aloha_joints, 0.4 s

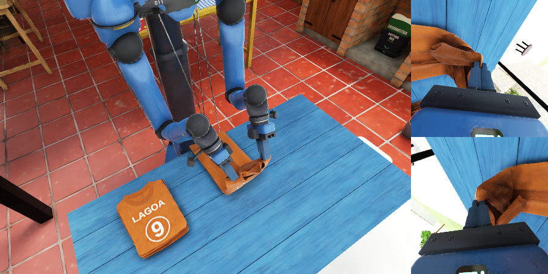R joints -12 12 127 5 -101 -75, 550 -95 952, 57 21 -79, -82 7 -57, 3. L joints -21 12 126 -3 -99 -67, 542 53 946, 59 -17 -79, 81 13 58, 4. Torso joints 598. Base. Camera 863 -331 1676, -56 27 -79, 51 86 -7
[-0.361, 0.203, 2.193, -0.047, -1.731, -1.161, 0.05, -0.209, 0.212, 2.211, 0.093, -1.770, -1.309, 0.04, 0.598, 0.000, 0.000, 0.000]

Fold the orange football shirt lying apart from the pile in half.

[-0.366, 0.196, 2.212, -0.052, -1.738, -1.159, 0.07, -0.212, 0.204, 2.231, 0.090, -1.776, -1.308, 0.01, 0.598, -0.042, -0.001, 0.000]
